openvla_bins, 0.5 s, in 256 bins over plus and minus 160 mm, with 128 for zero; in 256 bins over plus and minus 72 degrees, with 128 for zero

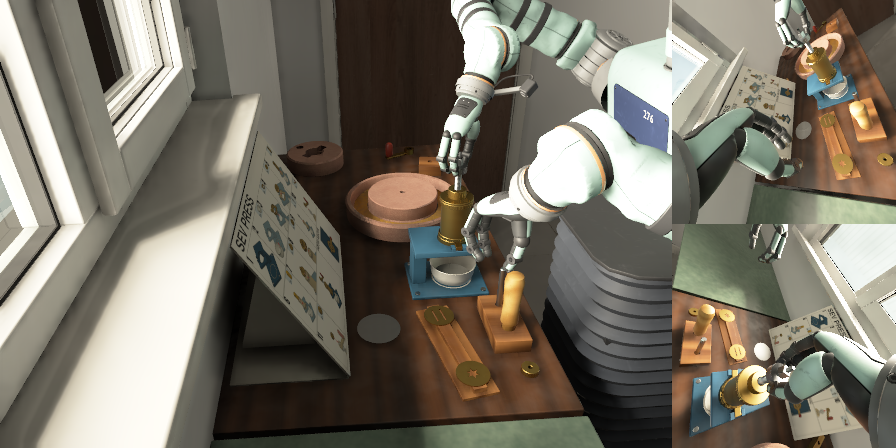R 214 -101 948, 6 85 52, -71 40 -58, 21, tips 12 22 104, 18 56 105, 3 55 105. L 206 42 700, 6 85 52, 60 38 -70, 25, tips 13 -20 104, 18 -58 105, 3 -58 105. Base. Camera 661, -5 -85 -52

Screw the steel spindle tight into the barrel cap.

129 129 128 134 218 183 19 128 128 128 128 128 128 128 128 128 128 128 128 128 128 128 79 128 128 128 128 128 128 128 128 128 128 128 128
